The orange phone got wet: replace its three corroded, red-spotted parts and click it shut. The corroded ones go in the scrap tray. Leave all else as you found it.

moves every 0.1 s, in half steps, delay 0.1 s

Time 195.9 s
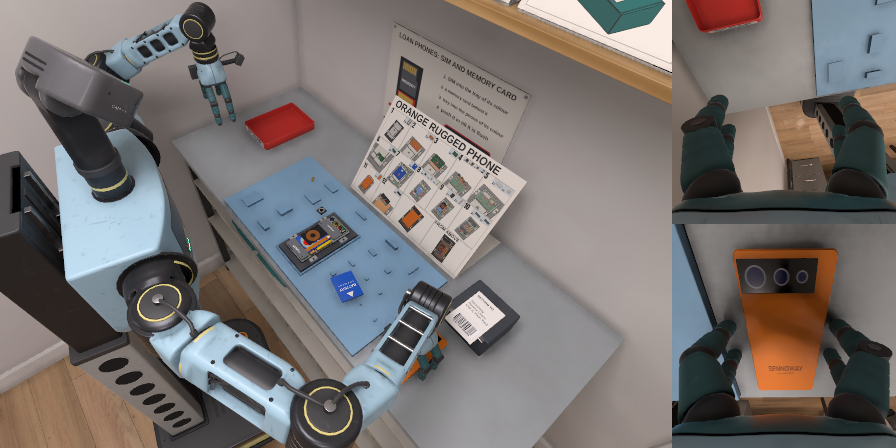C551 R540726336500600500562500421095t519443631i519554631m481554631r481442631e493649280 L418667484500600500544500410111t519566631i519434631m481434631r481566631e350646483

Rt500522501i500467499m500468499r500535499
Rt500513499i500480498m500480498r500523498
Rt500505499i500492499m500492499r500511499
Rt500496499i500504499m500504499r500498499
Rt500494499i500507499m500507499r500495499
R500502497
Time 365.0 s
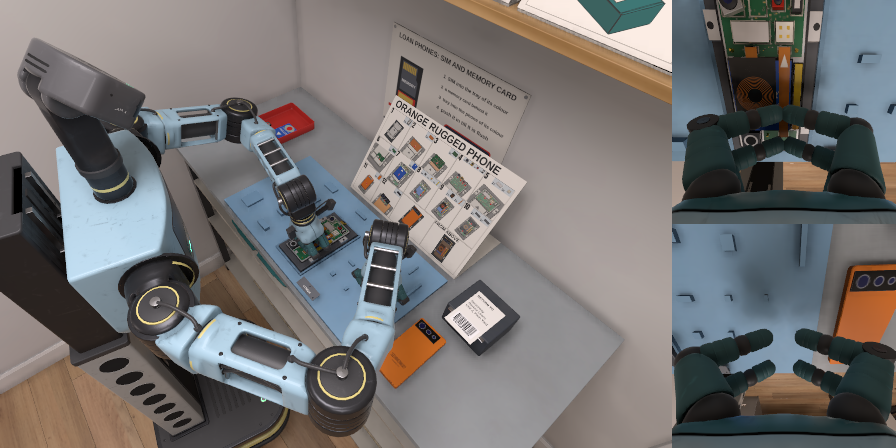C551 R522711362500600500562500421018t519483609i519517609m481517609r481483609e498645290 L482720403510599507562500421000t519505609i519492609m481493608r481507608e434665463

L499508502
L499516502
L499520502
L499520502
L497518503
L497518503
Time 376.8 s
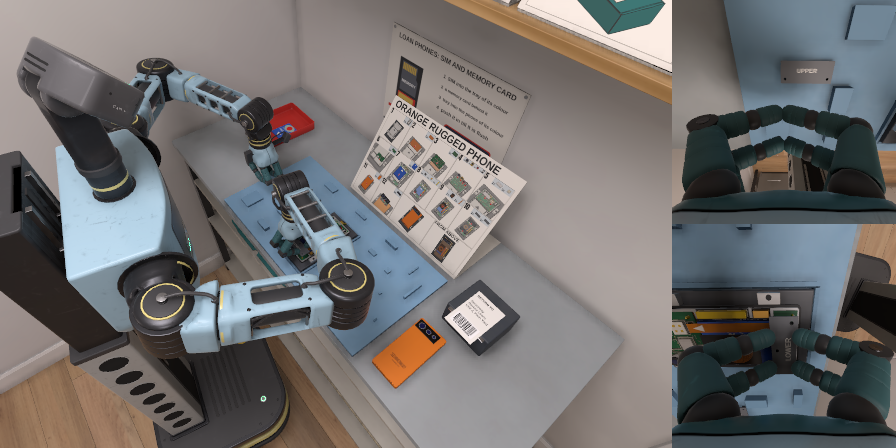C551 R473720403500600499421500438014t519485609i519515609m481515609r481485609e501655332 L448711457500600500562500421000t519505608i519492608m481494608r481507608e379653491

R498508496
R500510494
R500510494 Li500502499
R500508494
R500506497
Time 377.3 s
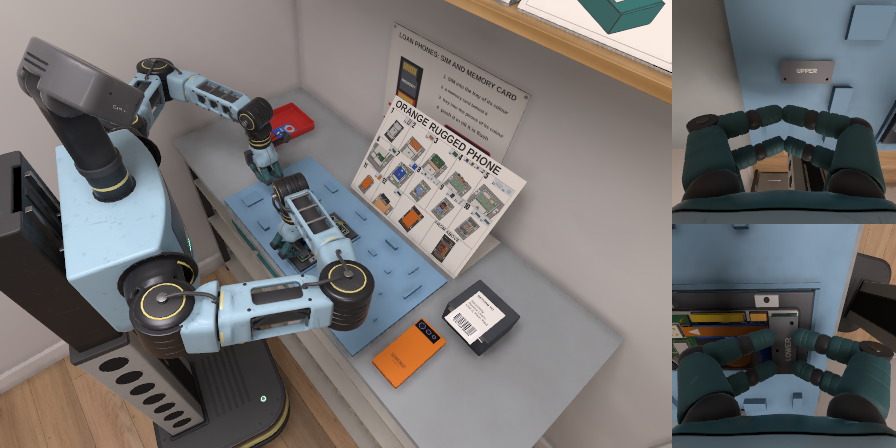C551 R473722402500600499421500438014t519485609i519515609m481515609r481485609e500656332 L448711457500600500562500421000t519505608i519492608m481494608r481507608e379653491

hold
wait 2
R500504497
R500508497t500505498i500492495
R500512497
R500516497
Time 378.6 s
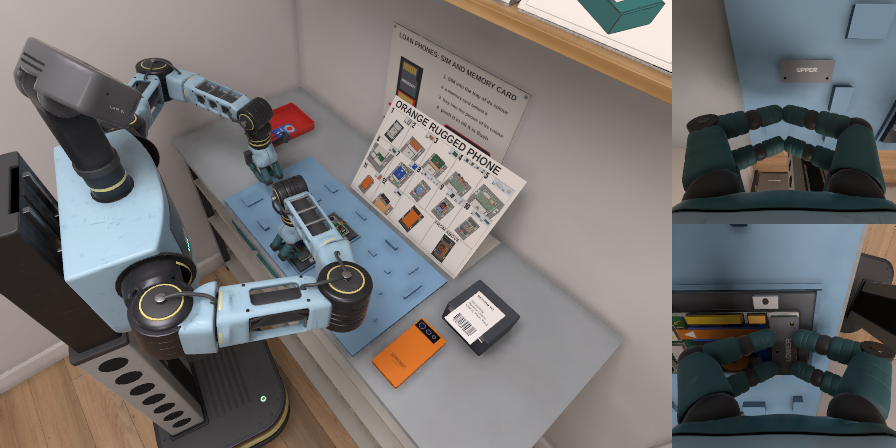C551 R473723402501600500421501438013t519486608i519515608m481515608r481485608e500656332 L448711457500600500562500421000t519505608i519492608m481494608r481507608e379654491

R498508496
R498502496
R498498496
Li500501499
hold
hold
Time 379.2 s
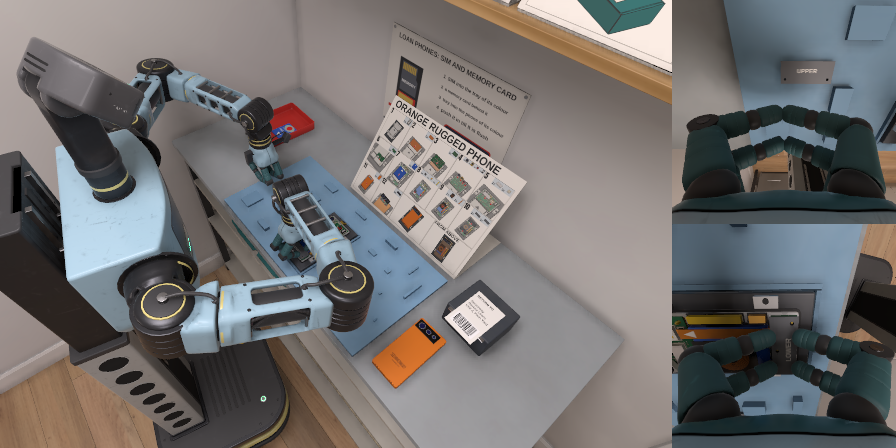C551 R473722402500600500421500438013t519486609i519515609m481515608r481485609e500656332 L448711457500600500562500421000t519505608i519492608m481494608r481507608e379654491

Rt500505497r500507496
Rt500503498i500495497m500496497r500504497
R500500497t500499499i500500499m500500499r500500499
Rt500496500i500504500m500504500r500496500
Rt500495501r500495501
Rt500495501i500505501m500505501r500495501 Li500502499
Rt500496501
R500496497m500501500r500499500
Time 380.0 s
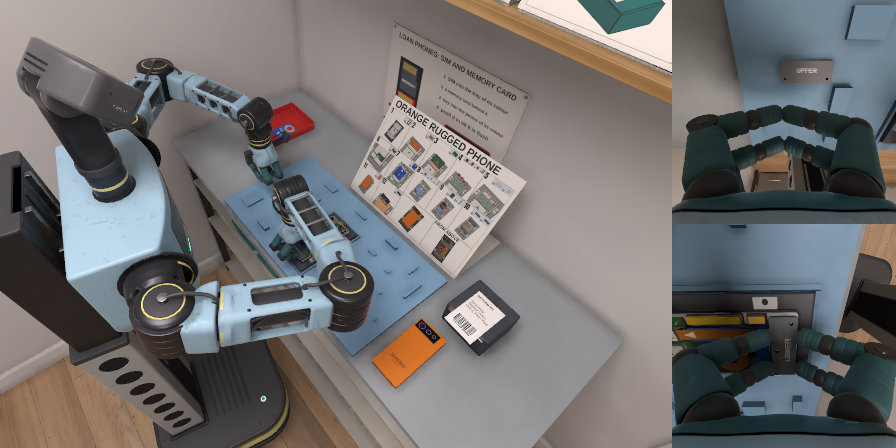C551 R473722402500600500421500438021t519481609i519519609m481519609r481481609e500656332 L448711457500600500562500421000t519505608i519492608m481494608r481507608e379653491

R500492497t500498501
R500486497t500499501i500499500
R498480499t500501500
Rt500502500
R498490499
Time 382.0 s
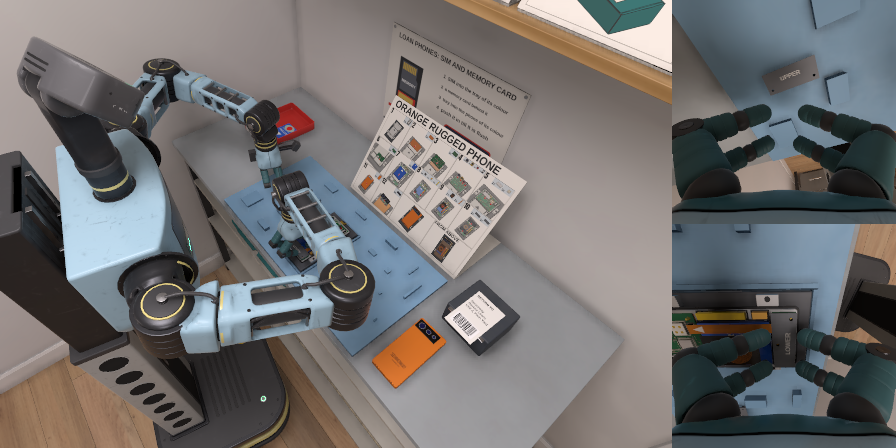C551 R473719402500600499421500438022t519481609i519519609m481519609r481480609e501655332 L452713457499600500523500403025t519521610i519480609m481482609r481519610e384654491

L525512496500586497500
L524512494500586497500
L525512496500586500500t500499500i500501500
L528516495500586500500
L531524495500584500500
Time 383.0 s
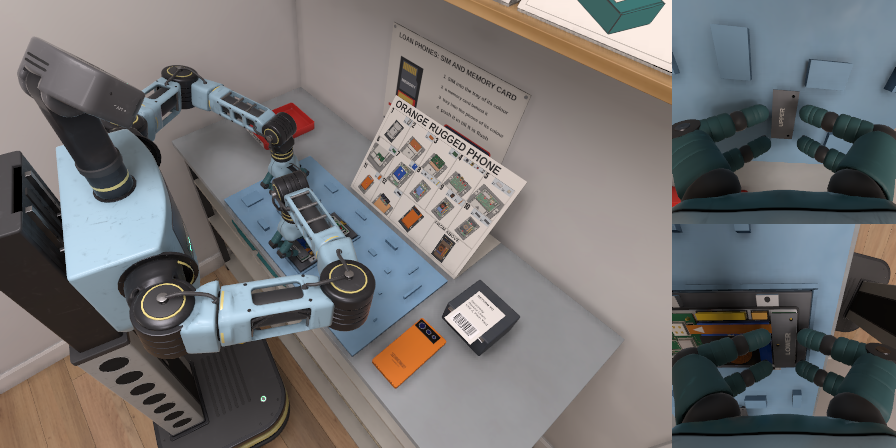C551 R473719402500600499421500438022t519481609i519519609m481519609r481480609e501655332 L462723456499600500423499436025t519521609i519479609m481479609r481521610e394659489

hold
hold
hold
hold
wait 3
L498508499501498498500
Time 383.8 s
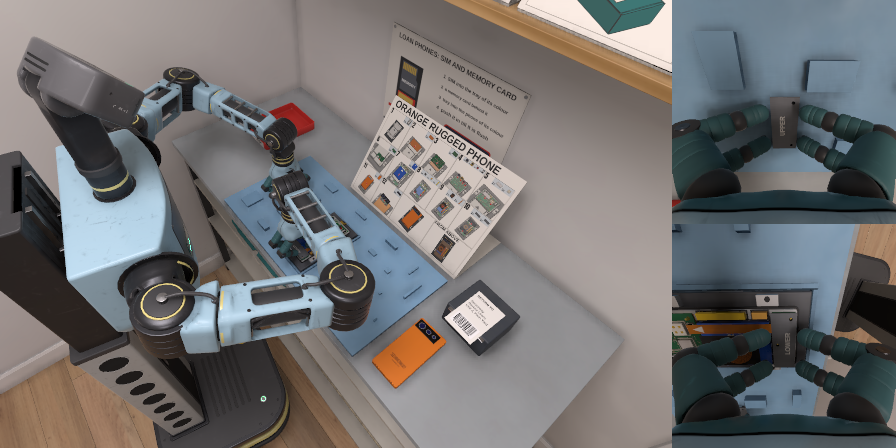C551 R473719402500600499421500438022t519481609i519519609m481519609r481480609e501655332 L462725456499600500421499439025t519521609i519479609m481479609r481521610e394659489

L497518497
L496518499
hold
hold
hold
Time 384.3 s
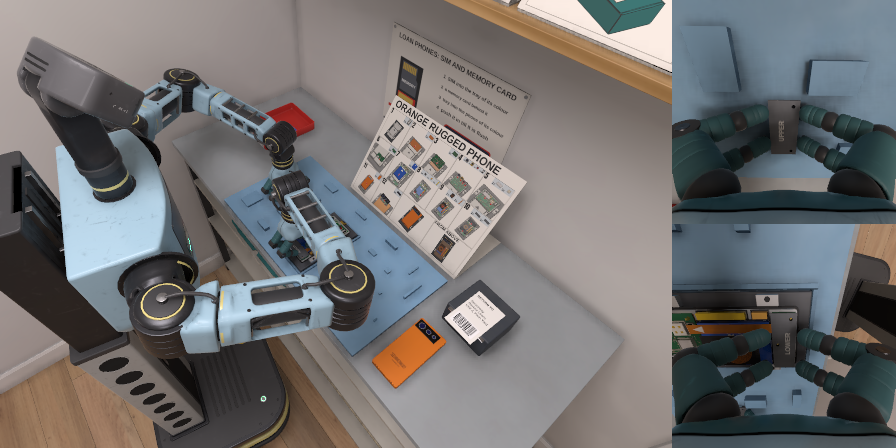C551 R473719402500600499421500438022t519481609i519519609m481519609r481480609e501655332 L461728456500600500422500438025t519521609i519479609m481479609r481521610e393660489

hold
L500498497t500495500i500505500m500505500r500494500
hold
Lt500495500i500505500m500505500
Lt500499499i500501499m500501499r500499499
Lt500497498i500504497m500504497r500495497
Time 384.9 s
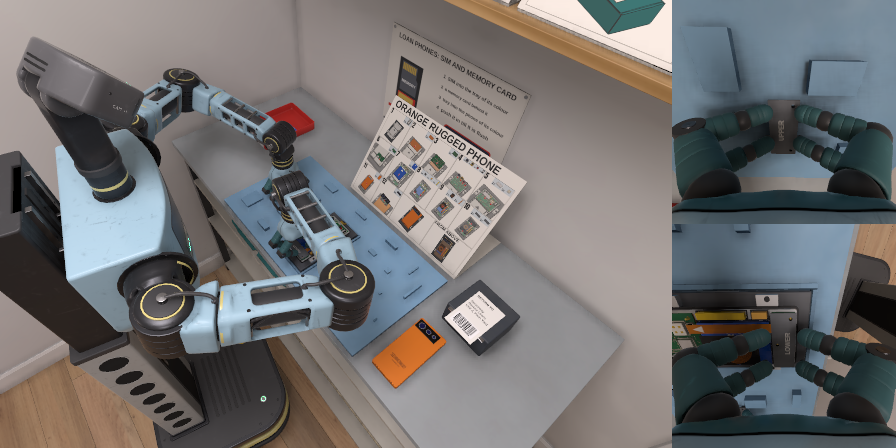C551 R473719402500600500421500438022t519481609i519519609m481519609r481480609e501655332 L461728456500600500422500438017t519517609i519483609m481483609r481517609e393660489

Lt500496497i500506496m500506496r500494496
hold
Li500507496m500507496r500493496
Lt500495497i500508496m500508496
L498498499
L498496499
L500492497
L500488497
L500482497
L498480499
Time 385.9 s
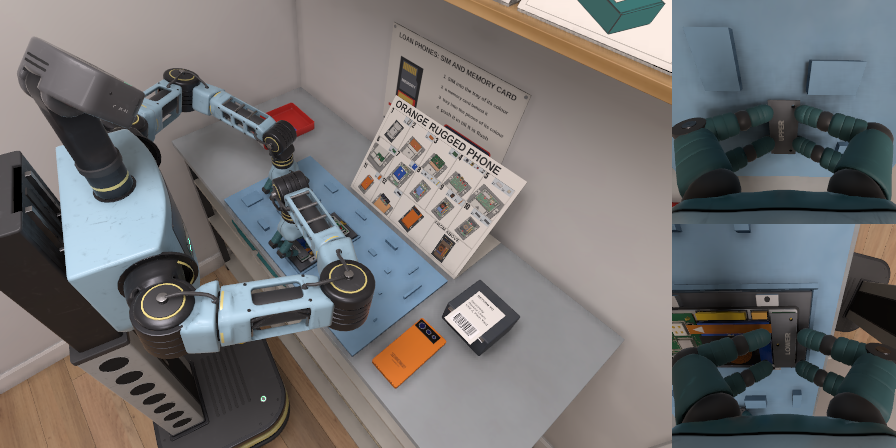C551 R473720402500600499421500438022t519481609i519519609m481519609r481480609e501655332 L461727456500600500422500438017t519517609i519483609m481483609r481517609e393660489

L498484499
L498490499
hold
hold
hold
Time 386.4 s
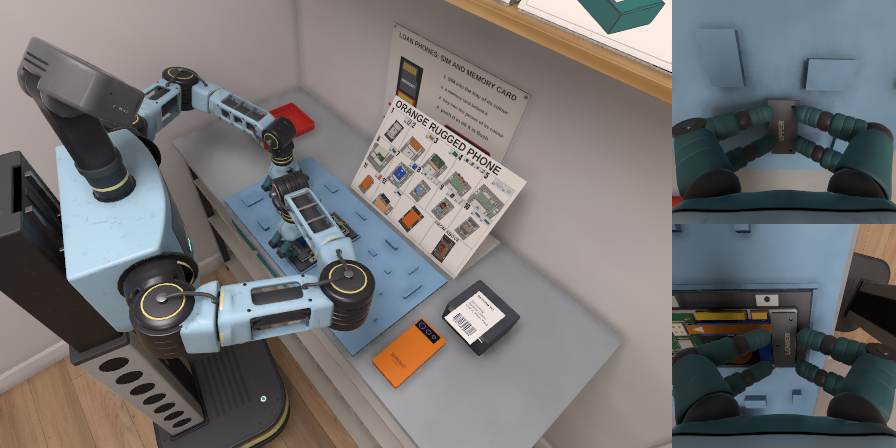C551 R473719402500600499421500438022t519481609i519519609m481519609r481480609e501655332 L461724456500600500422500438017t519517609i519483609m481483609r481517609e393659489

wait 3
R507484492 L500474497
R516470485 L502452494
R538466466 L513438482
R560472447 L526440467e538482496
R586480429 L547458443e567488487
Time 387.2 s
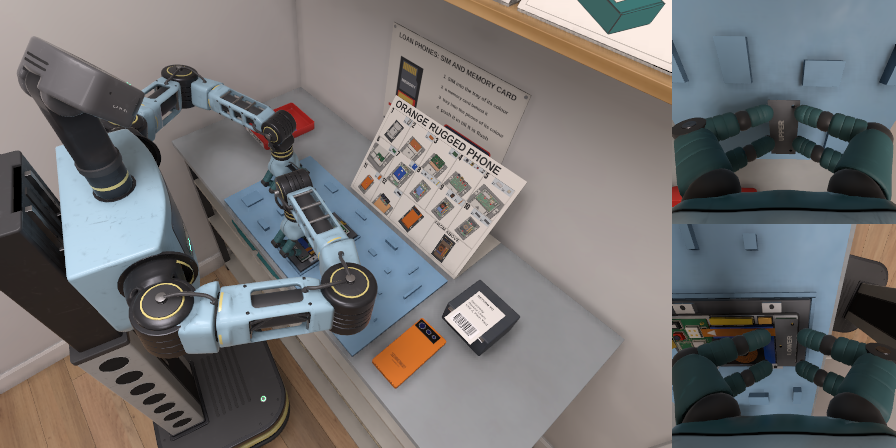C551 R478715398500600500421500438022t519481609i519519609m481519609r481480609e502653326 L463717454500600500422500438017t519517609i519483609m481483609r481517609e395657489

R601484416 L566474422e595496474
R609484410 L580488406e612508460
R613484408 L588494397
R615484406 L592496392
R612484407 L591498391i500508495m500508494r500493497
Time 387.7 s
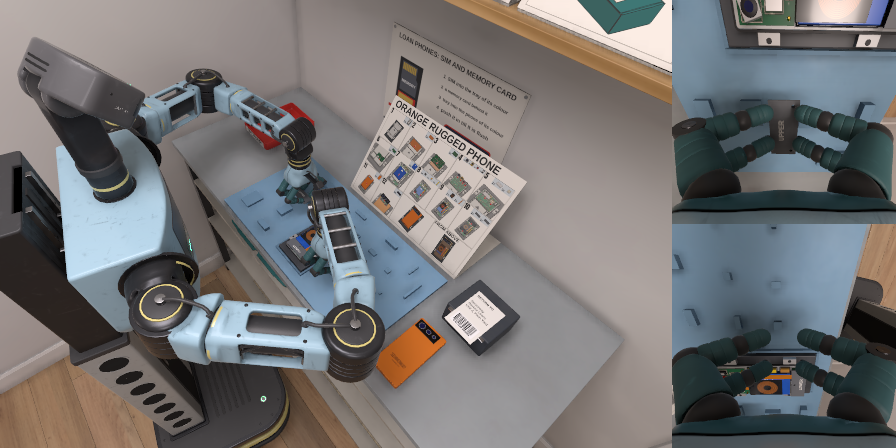C551 R499712382500600500421500438022t519481609i519519609m481519609r481480609e502650305 L478714437499600500422499438017t519517609i519483609m481483609r481517609e416657481

R606486410 L587498395
R598486419 L579502404
R583488430500500500500 L565512424
R569490443 L549522442501500496500
R547500459 L530530463
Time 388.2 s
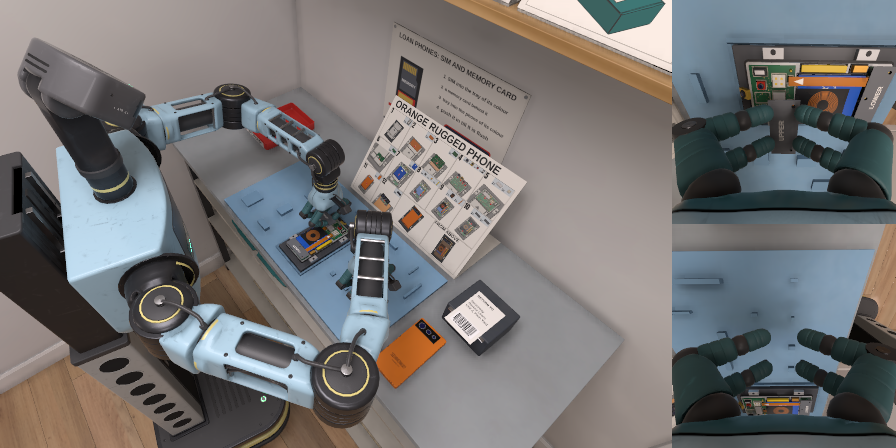C551 R518710366499600500421500438022t519481609i519519609m481519609r481480609e498649292 L493715420499600501422500438017t519517609i519483609m481483609r481517609e433659467

R530508475 L516532479
R515510486 L507524492
hold
hold
L497502500
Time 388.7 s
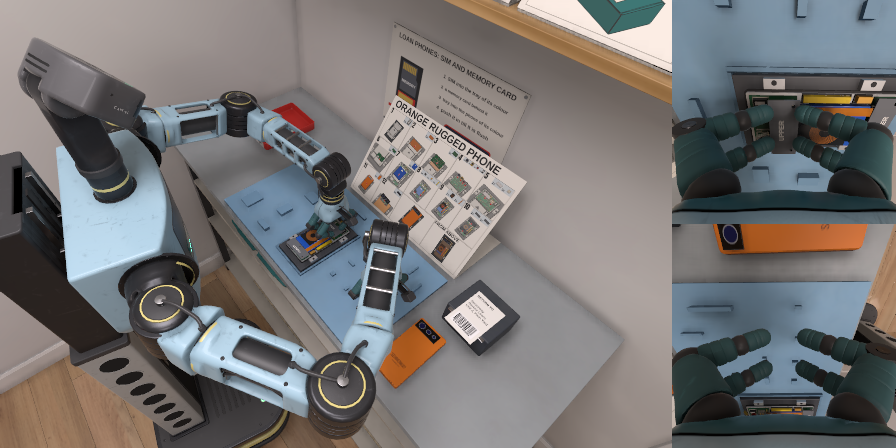C551 R522711362499600500421500438022t519481609i519519609m481519609r481480609e498649290 L495719417500600501422501438017t519517609i519483609m481483609r481517609e435660464

L497500500
hold
hold
hold
R497498503 L497498503
R496498505
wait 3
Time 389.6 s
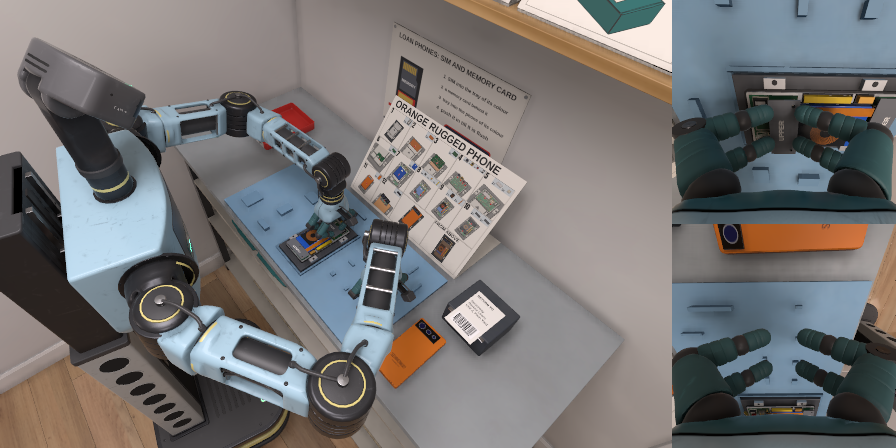C551 R522711363500600500421500438022t519481609i519519609m481519609r481480609e498649290 L495720417501600501422501438017t519517609i519483609m481483609r481517609e435661464

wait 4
L496502502
L496506502
L496510502499500502500
L496510502
L497510500
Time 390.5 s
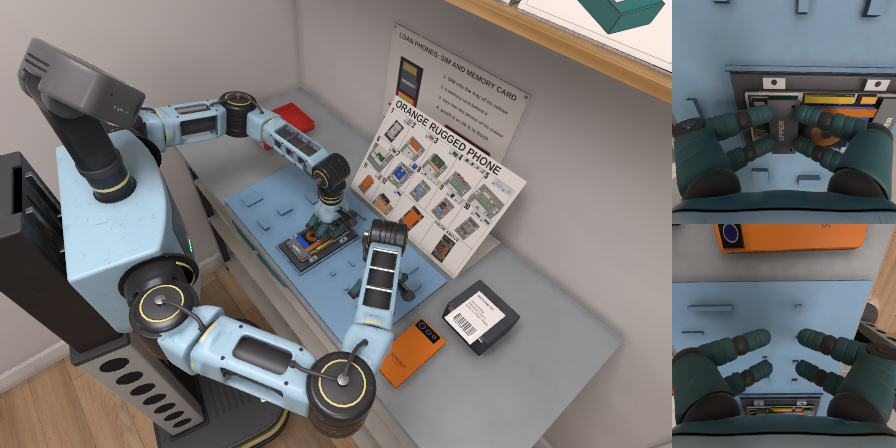C551 R521711363500600500421500438022t519481609i519519609m481519609r481480609e498649290 L495721417500600500422500438017t519517609i519483609m481483609r481517609e434661464

L497508500
L497506500
hold
hold
L497506500
L497510500
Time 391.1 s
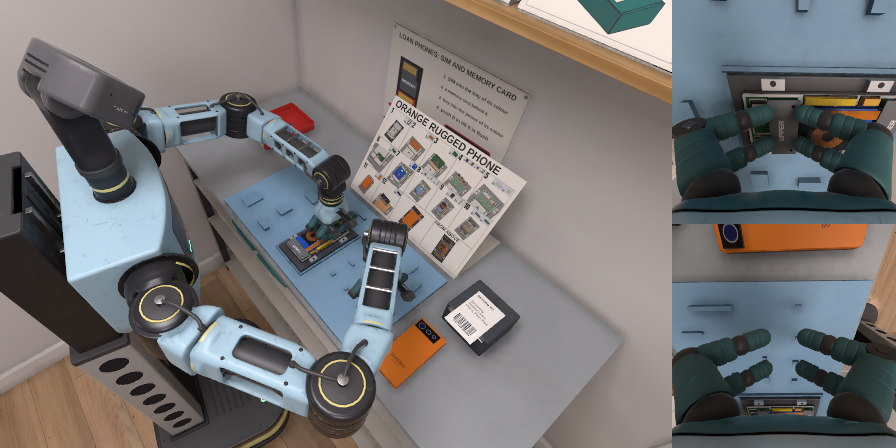C551 R521711363500600500421500438022t519481609i519519609m481519609r481480609e498649290 L495722417500600500422500438017t519517609i519483609m481483609r481517609e434661464

L497514500
L496518502
L496522502
L496524502
Lm500508497r500492496
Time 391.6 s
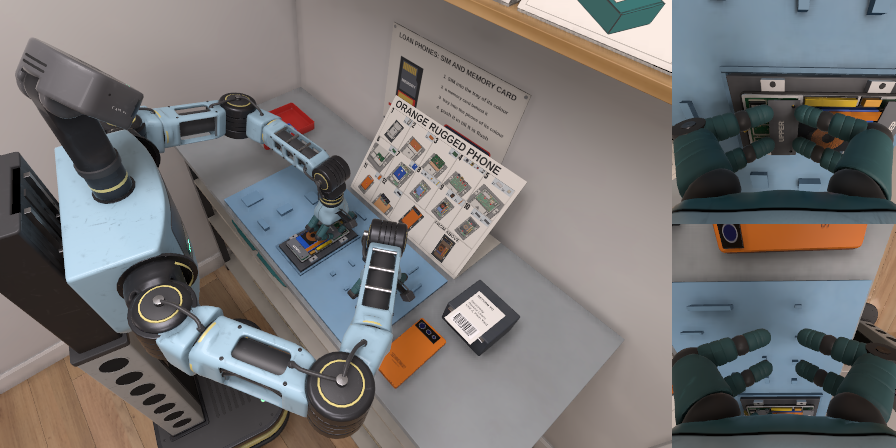C551 R521711363500600500421500438022t519481609i519519609m481519609r481480609e498649291 L495722417500600501422500438017t519517609i519483608m481483608r481516608e434662464

hold
hold
L496516502
L496510502
L496506502
L496502502
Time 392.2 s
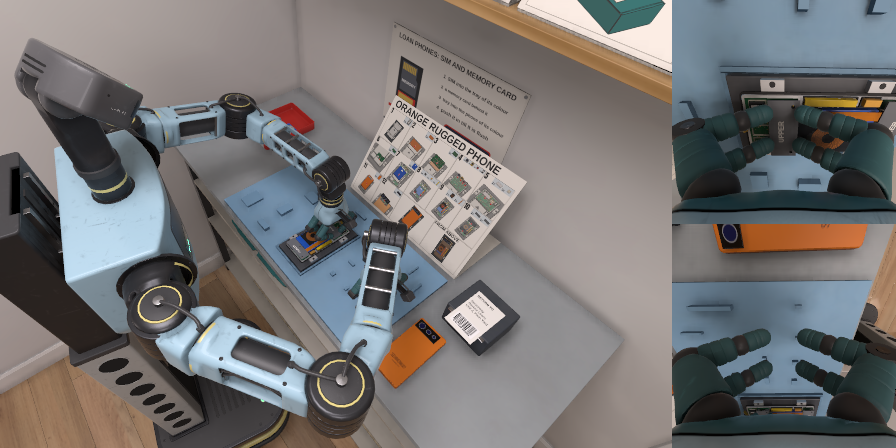C551 R521711363500600500421500438022t519481609i519519609m481519609r481480609e498649291 L495722417500600501422500438017t519517608i519483608m481483608r481516608e435662464

L496500502
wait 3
Lt500497499i500504498m500504498r500496498
Lt500500499i500500499m500500499r500500499
Lt500502500i500498500m500498500r500502500
hold
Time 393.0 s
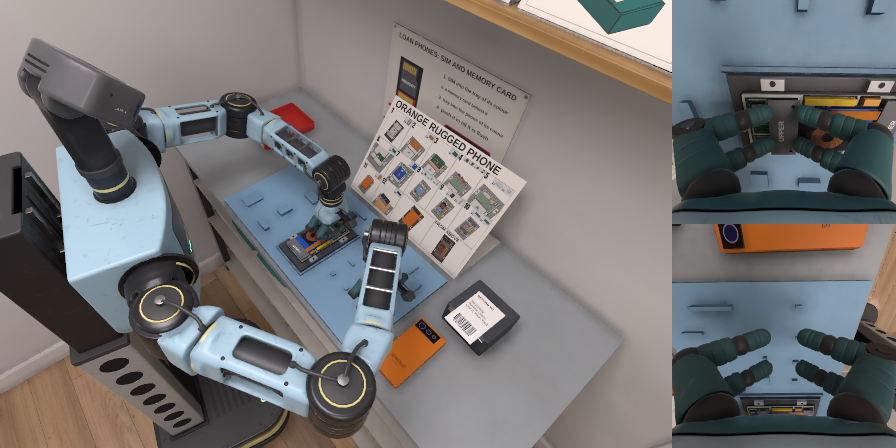C551 R522711363500600500421500438022t519481609i519519609m481519609r481480609e498649290 L495722417500600500422500438019t519517608i519482608m481482608r481517608e434662464

L497502500
hold
L499500502
L499496502m500499501r500501501
L499490502i500499501
L497482500i500499500m500498501r500501500
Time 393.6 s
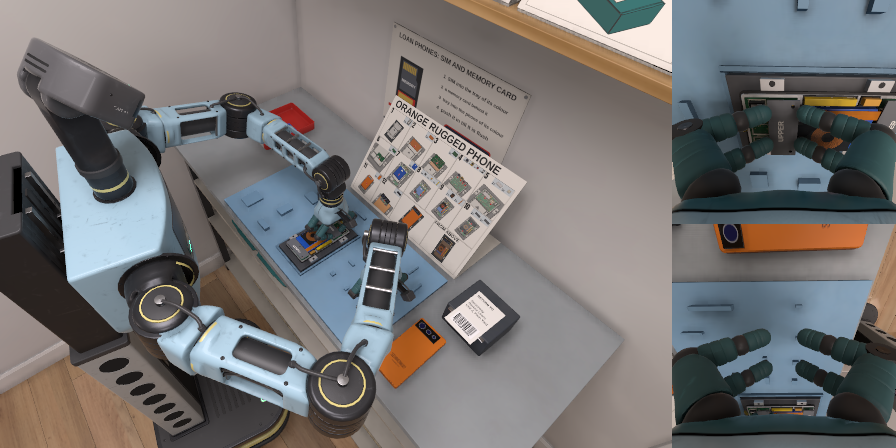C551 R521711363500600500421500438022t519481609i519519609m481519609r481480609e498649290 L495722417500600500422500438021t519519609i519481608m481481608r481518609e434661464

L497480500t500501500m500499500r500501500
hold
hold
Li500500501
hold
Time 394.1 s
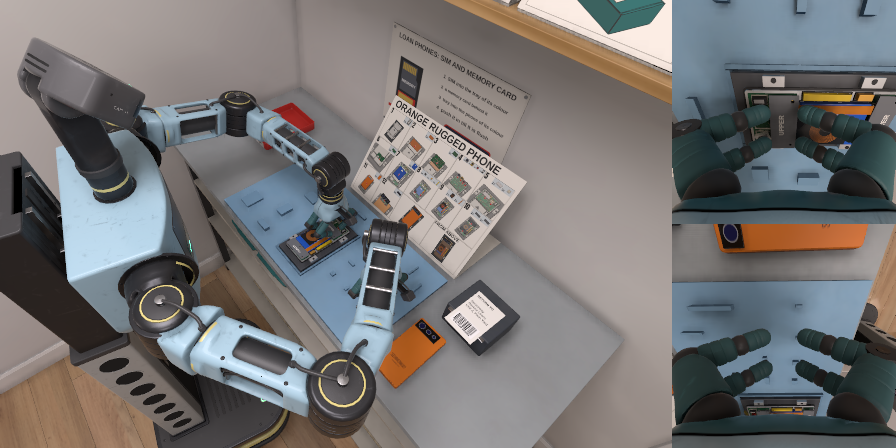C551 R521711363500600500421500438022t519481609i519519609m481519609r481480609e498649290 L495719417500600500422500438022t519519609i519480608m481480608r481519609e434660464

hold
hold
Lm500500501
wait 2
L497500500t500495500i500505500m500505500r500495500
L497502497
Li500505500m500505500
Lt500495500i500505500m500505500r500495500
Lt500495500i500505500m500505500r500495500
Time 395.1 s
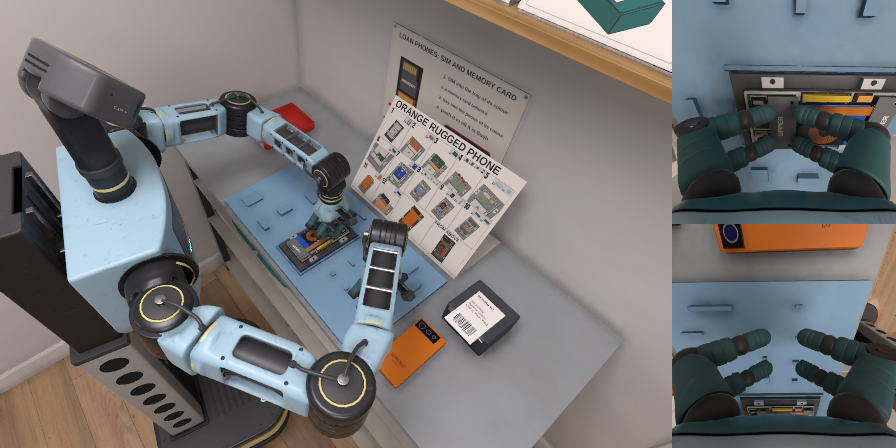C551 R521711363500600500421500438022t519481609i519519609m481519609r481480609e498649290 L495720417500600500422500438013t519515609i519485609m481485609r481515609e434661464

Li500505500m500505500r500495500
Lt500495500i500505500m500505500r500495500
Lt500495500i500505500m500505500r500495500
Lt500495500i500505500m500505500r500495500
Lt500499500i500501500m500501500r500499500
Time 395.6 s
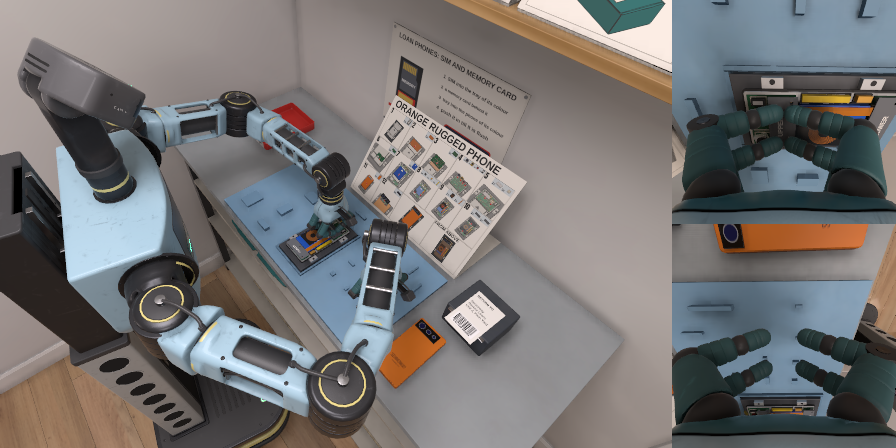C551 R521711363500600500421500438022t519481609i519519609m481519609r481480609e498649290 L495720417500600500422500438000t519506609i519493610m481493609r481507609e434661464

Lt500498499i500504498m500503498r500497498
Lm500503498r500497498
hold
Lr500498499
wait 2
L497508500
L497518500
L497522500
L497522500t500499499i500502498
L497522500
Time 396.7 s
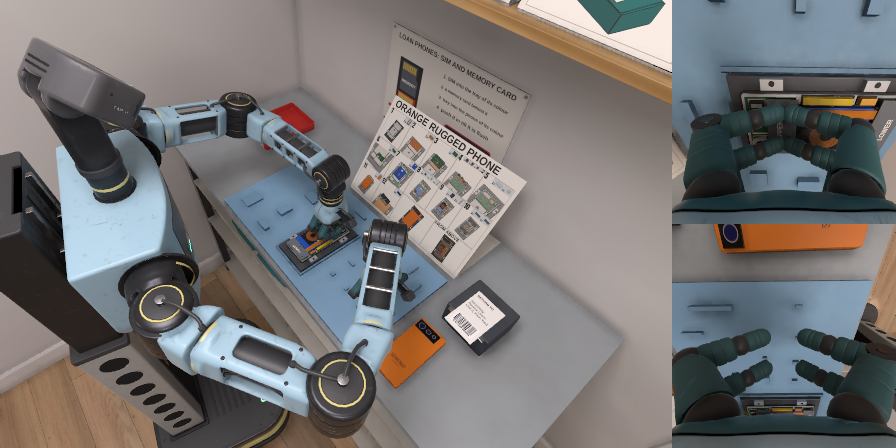C551 R521711363500600500421500438022t519481609i519519609m481519609r481480609e498649290 L495722417500600500422500438000t519506609i519494609m481494608r481506608e434661464

L497526500t500498498i500504497m500504498r500496498
Lt500496497i500507495m500507496r500493496
Li500507496m500506497r500494497
L499522502497502500500t500496499
hold
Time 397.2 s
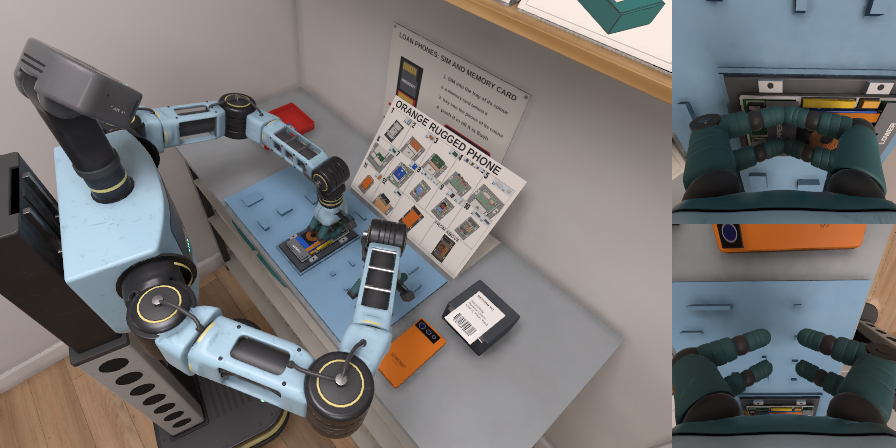C551 R521711363500600500421500438022t519481609i519519609m481519609r481480609e498649291 L495722417500600501422500438000t519505607i519494606m481495606r481505606e435662464

hold
hold
L499510502
L497500503
L497490503
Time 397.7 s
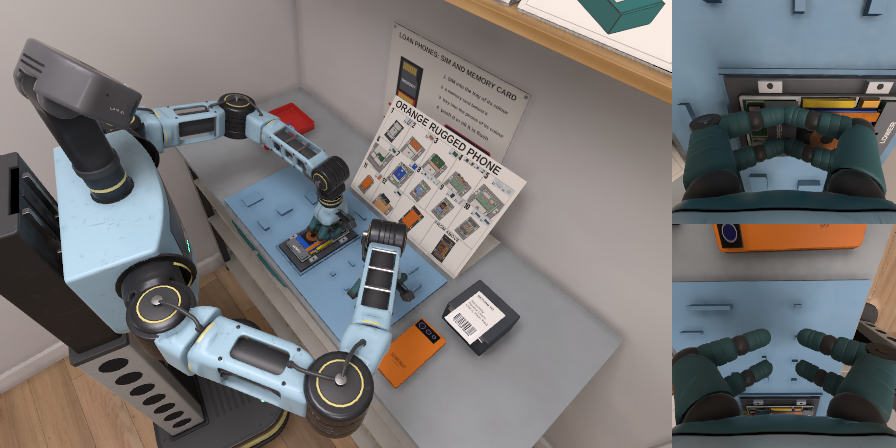C551 R521711363500600500421500438022t519481609i519519609m481519609r481480609e498649291 L495722417500600500421500438000t519505607i519494607m481495606r481505606e434662464

L497482503
L497482500
hold
hold
L497496500m500506496
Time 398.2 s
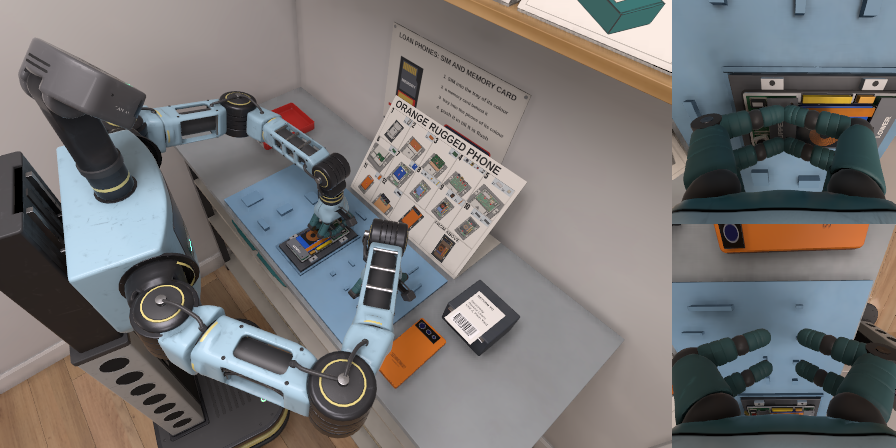C551 R521711363500600500421500438022t519481609i519519609m481519609r481480609e498649290 L495720417500600499421500438000t519505608i519494608m481494608r481506608e434661464

Lr500494496
hold
hold
Lt500499500i500502499m500502500r500498500
Lt500500499i500501499m500501500r500499500
Lt500500499m500501499r500499499
Lt500500499
hold
Lm500501499r500499499
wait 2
Lt500501500i500500499m500500499r500500499
Lt500507500i500493500m500494500r500507500
Lt500513501i500487501m500487501r500513501
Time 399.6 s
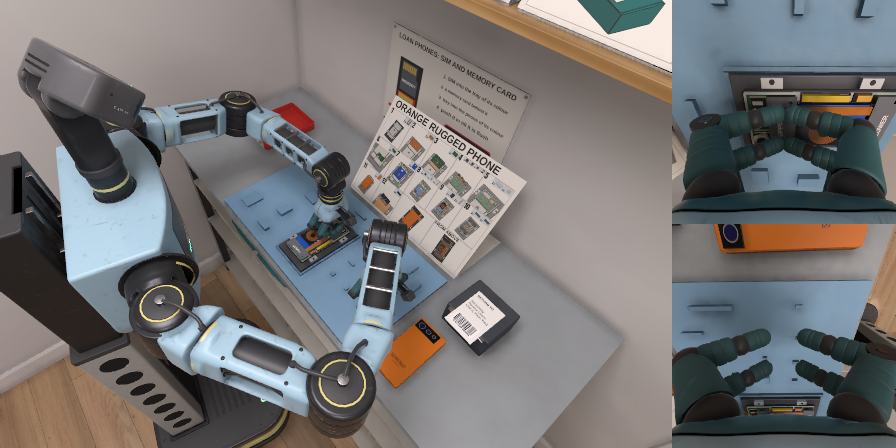C551 R521711363500600500421500438022t519481609i519519609m481519609r481480609e498649290 L495720417500600499421500438000t519509608i519492608m481492608r481508608e434661464

Lt500514501i500486501m500486501r500514501
Lt500509500
hold
hold
Lt500499500m500500499
hold
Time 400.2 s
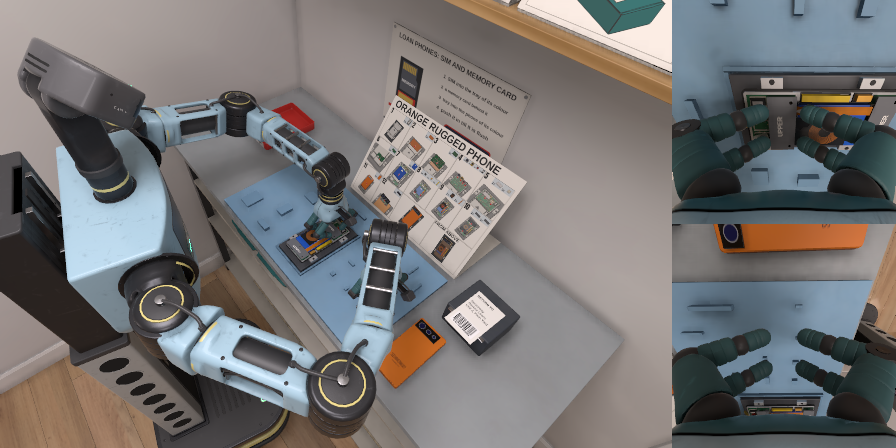C551 R521711363500600500421500438022t519481609i519519609m481519609r481480609e498649290 L495720417500600499421500438026t519521609i519479609m481479609r481522609e434661464

hold
Lr500499500
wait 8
L501506498503498500500
L504514498
L504514498
L501508498502498501500
hold
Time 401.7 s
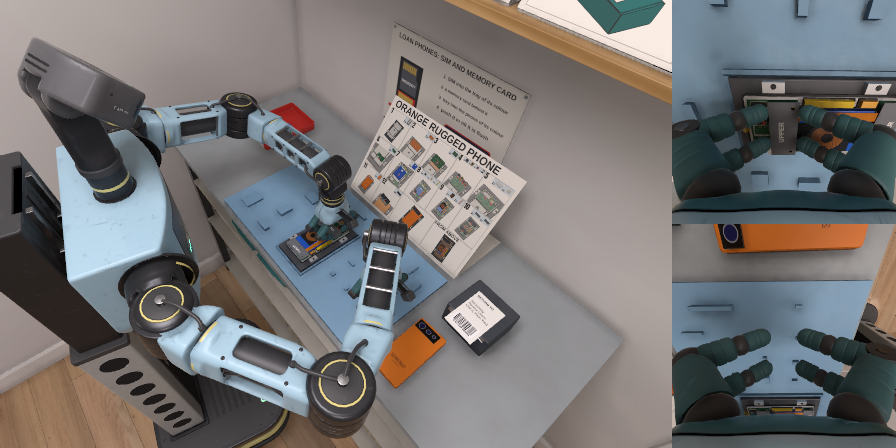C551 R522711363500600500421500438022t519481609i519519609m481519609r481480609e498649290 L496722417500600501422500438026t519521609i519478609m481479609r481521609e435661463

hold
hold
Lt500495501i500505500m500504501r500495500
Lt500495501
Lt500495500i500505500m500505501r500495500
Lt500499499i500501499m500501499r500499499
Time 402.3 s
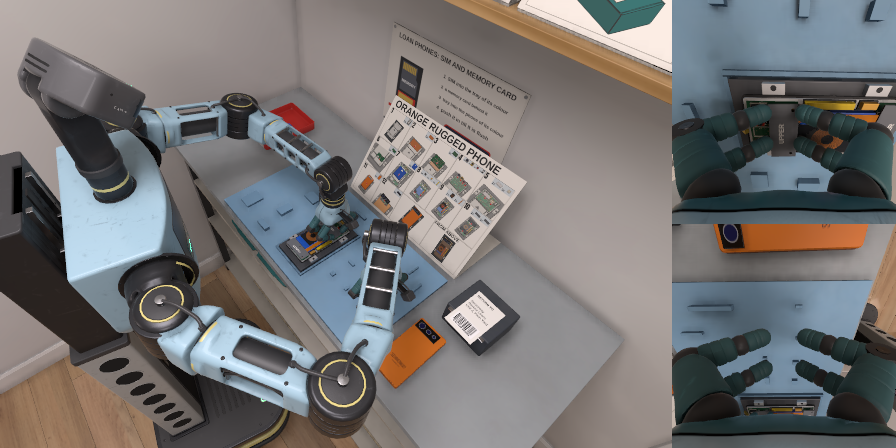C551 R521711363500600500421500438022t519481609i519519609m481519609r481480609e498649290 L495722416499600501422500437017t519516610i519483609m481482609r481517609e435661463

Lt500497498i500504498m500504498r500496498
Lt500495497i500506496m500506496r500494496
L499500502i500507496r500493496
Lm500507496
Li500508495m500508495r500492495
Lt500494496i500509495m500509495
Lt500493496i500509494m500509494r500491494
L499498502
hold
L499496502
L499494502
L499492502
L499492502
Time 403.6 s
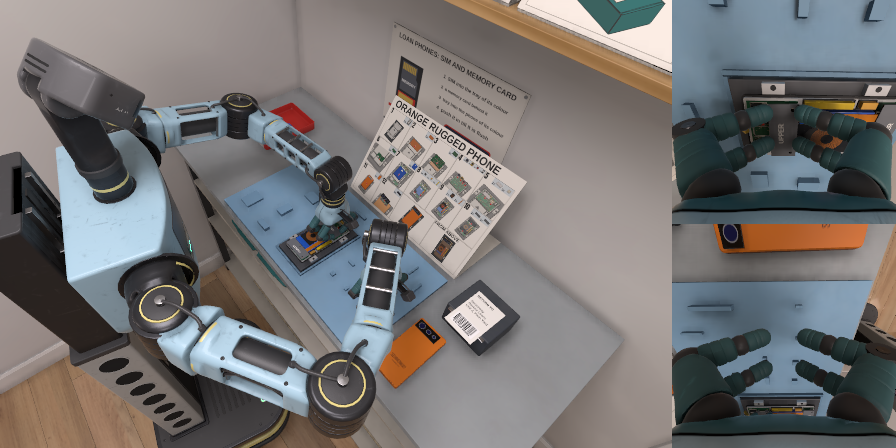C551 R521711363500600500421500438022t519481609i519519609m481519609r481480609e498649290 L495721416499600501422500438017t519516609i519483609m481483609r481516609e435661463

L499490502
L497490500
L497486500
L498484499
hold
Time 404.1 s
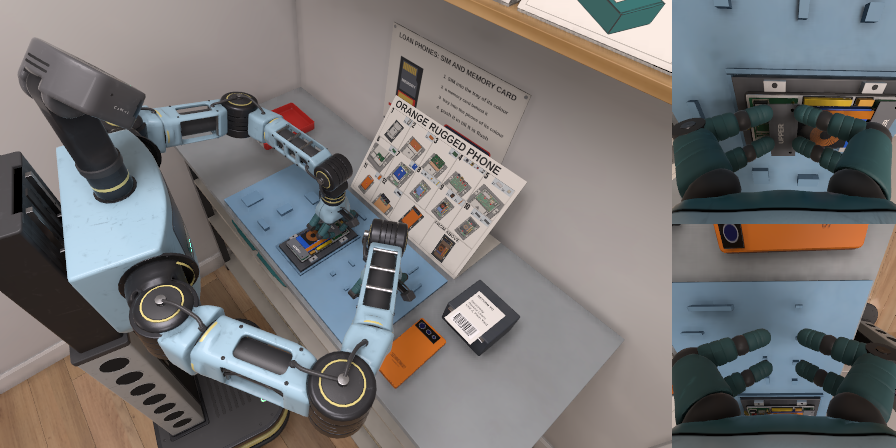C551 R521711363500600500421500438022t519481609i519519609m481519609r481480609e498649290 L496719417499600501422500437017t519516609i519483609m481483609r481516609e435660463

L498492499
L497496500
hold
hold
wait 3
R509490484e496490489 L497482492
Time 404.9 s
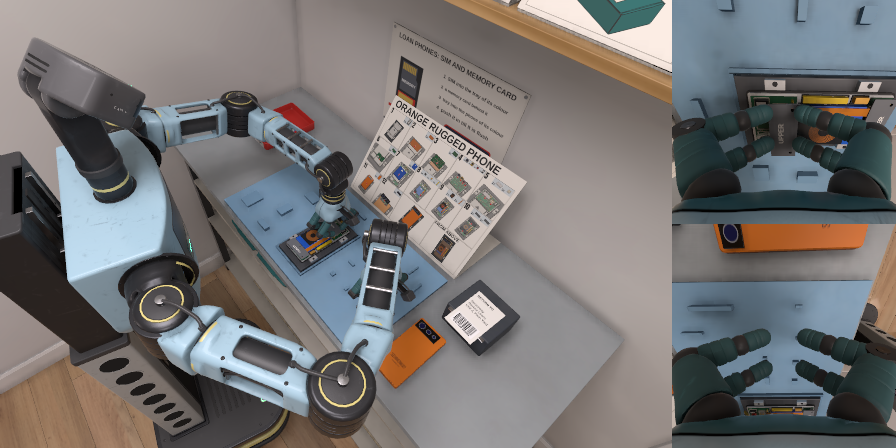C551 R521711363500600500421500438022t519481609i519519609m481519609r481480609e498649290 L496718416499600501422500437017t519516609i519483609m481483609r481516609e436660463

R525478466 L493468481
R543466442 L490466454
R556456427 L485476426
R559454421 L481488395500502500500
R556456427 L478494374
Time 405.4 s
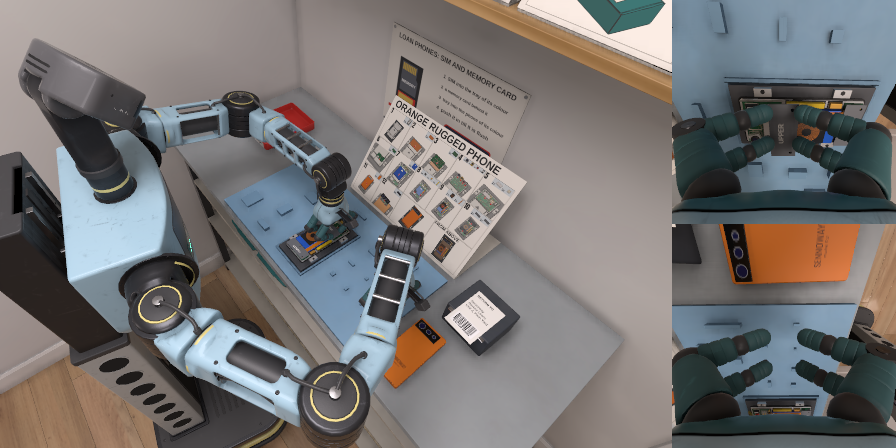C551 R529705353500600500421500438022t519481609i519519609m481519609r481480609e495646284 L494714407499600501422500438017t519516609i519483609m481483609r481516609e439658459

R547464438 L476498370498502499500
R536472450 L475500374
R525486466 L478510392
R516498479 L483522413
R506504490 L488542441
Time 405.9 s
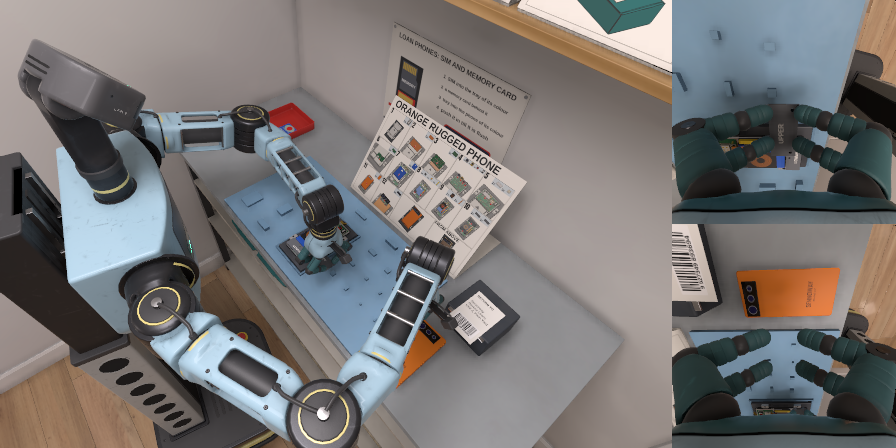C551 R537701343499600501421500438022t519481609i519519609m481519609r481480609e493645280 L490715384500600501421500438017t519516609i519483609m481483609r481516609e445660445

L492558466
L493562483
L497554495
L496542499
L497528500
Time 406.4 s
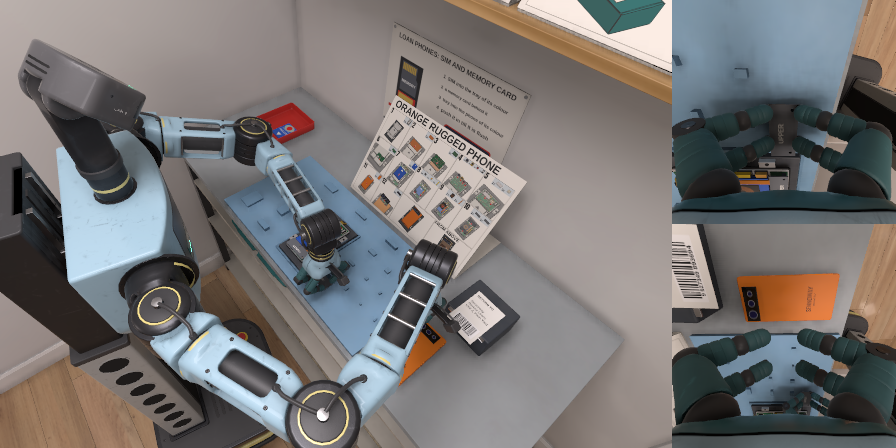C551 R537702342500600500421500438022t519481609i519519609m481519609r481480609e493646280 L489726379499600501421500438017t519516609i519483609m481483609r481516609e446664441

L497516500
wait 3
Lt500497498i500505497m500505497r500495497
Lt500501500i500501500m500501500r500500501
Lt500502500i500498500m500498500r500502500
Lt500503500i500497500m500497500r500503500
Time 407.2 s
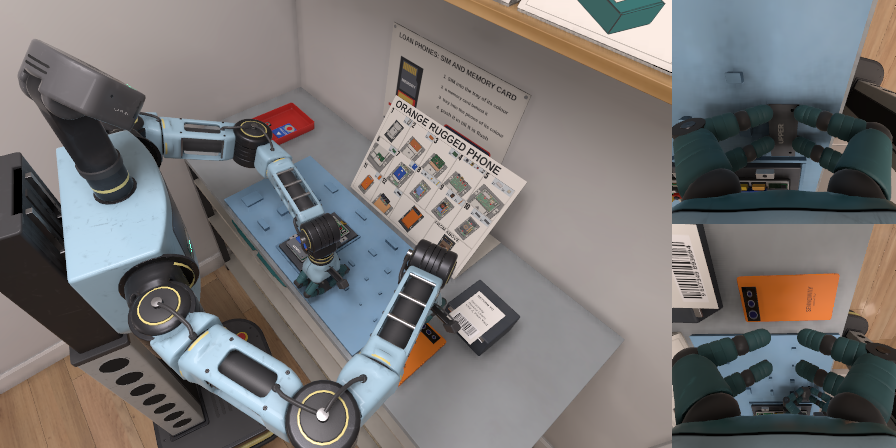C551 R537702342500600500421500438022t519481609i519519609m481519609r481480609e493646280 L489728379500600500421500438018t519517609i519483609m481483609r481517609e445665441

hold
hold
Lt500501500i500500499m500500499
L499494502i500501500m500501500
L499488502
L497480500
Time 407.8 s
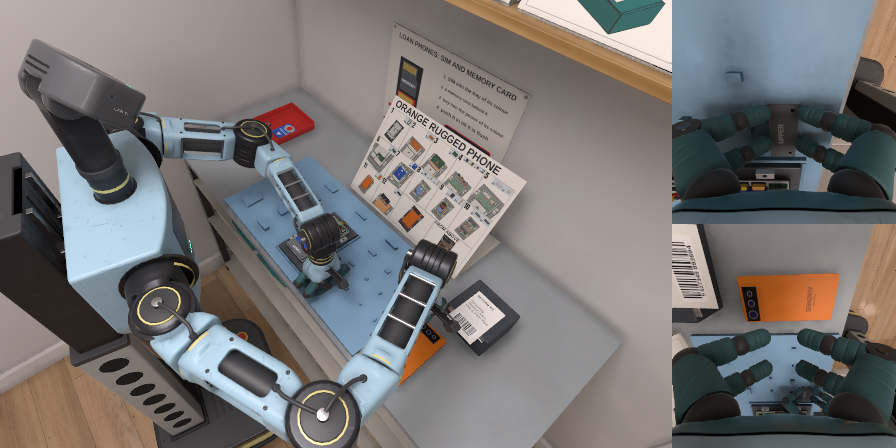C551 R537702342500600500421500438022t519481609i519519609m481519609r481480609e493646280 L489727379500600500421500438023t519520609i519481609m481481609r481519609e445665441

L497480500
hold
hold
hold
hold
